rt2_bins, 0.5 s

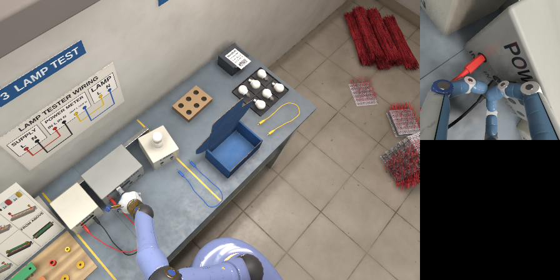R 582 237 40, 66 12 -74, 51 -79 33, 3, tips 0 -13 133, 2 1 125, -10 9 133. Base. Camera 92 230 1437, 33 -29 -90, -54 -84 7

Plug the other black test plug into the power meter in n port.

0 117 127 127 134 93 135 211 128 124 129 133 131 129 124 129 130 128 128 128
